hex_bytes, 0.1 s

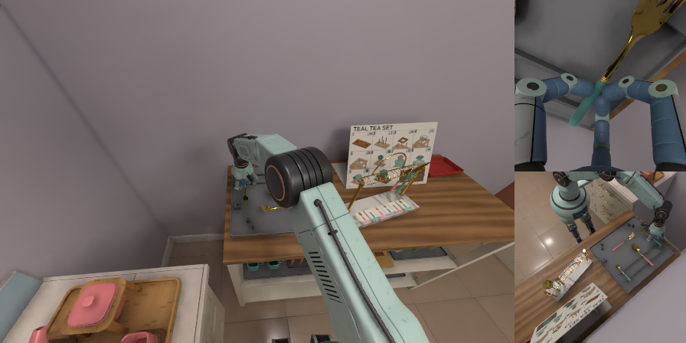R -64 627 571, -1 99 15, -100 0 -7, 7, tips 0 -16 132, 9 6 130, -4 5 131. Base. Head -3 44. Camera 673, 0 69 72, 100 0 0

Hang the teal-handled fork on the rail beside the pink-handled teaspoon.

84D7837A48017C68ACFFF800800800800800800800800800800800800800800
